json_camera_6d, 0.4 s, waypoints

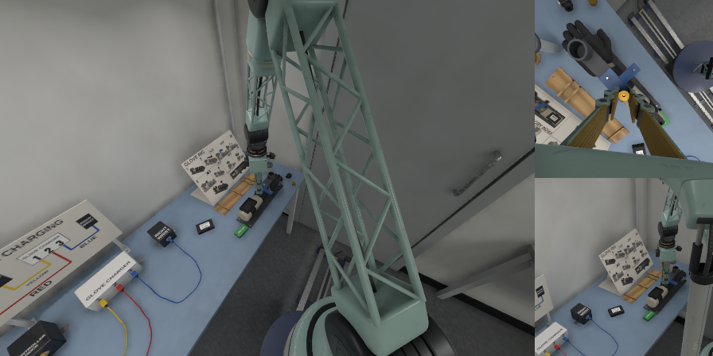R -47 54 974, 0 72 69, 14 69 -71, 24. Base. Head -14 44. Camera 857, 0 -72 -69
{"arm": {"position": [-0.047, 0.054, 0.974], "rotation": [0.990, -0.097, 0.100, 0.139, 0.687, -0.714], "gripper": 0.024}, "base": [0.000, 0.000, 0.000], "head": [-0.252, 0.764]}

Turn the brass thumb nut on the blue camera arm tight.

{"arm": {"position": [-0.047, 0.054, 0.973], "rotation": [0.871, 0.343, -0.352, -0.491, 0.605, -0.627], "gripper": 0.015}, "base": [0.000, 0.000, 0.000], "head": [-0.252, 0.764]}
